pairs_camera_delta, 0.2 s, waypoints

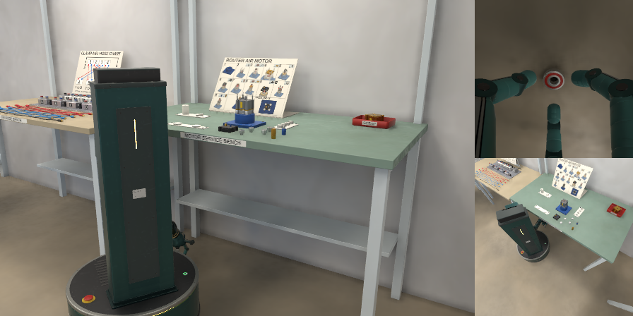R -327 560 2218, 0 97 26, -75 17 -64, 50, tips 0 -33 153, 29 16 152, -29 17 153. Base. Camera 1166, 0 -96 -26

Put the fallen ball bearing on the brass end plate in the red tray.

position x=+0 y=+18 z=+5 rotation rx=+0.1 ry=+0.3 rz=+0.1 grip=-1 thumb thumb_x=+0 thumb_y=+1 thumb_z=+0 index index_x=-1 index_y=+0 index_z=+0 middle middle_x=+1 middle_y=-1 middle_z=+0 | base forward=-1 left=+0 turn_left=+0.0
